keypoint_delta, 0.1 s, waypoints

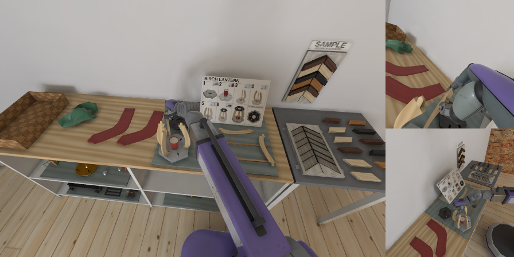R -132 608 628, -33 93 17, -37 -29 88, 6, tips 16 28 122, 15 65 123, 7 33 70, -8 29 64, -17 31 56. Base. Head 7 49. Camera 852, 0 75 66, 100 0 0

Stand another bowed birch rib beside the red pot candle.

R499504502500499505504502495t499509497i500493499m500500501r500500499l500500501 B500499500 E497499
